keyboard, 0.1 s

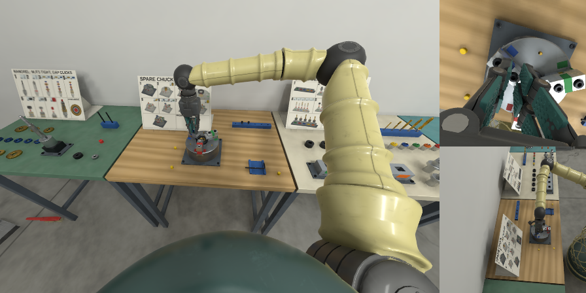R -123 431 557, 0 100 1, 100 0 -10, 14. Base. Head -15 45. Camera 1427, 0 71 71, 100 0 0

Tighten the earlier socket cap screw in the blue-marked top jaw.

> f3
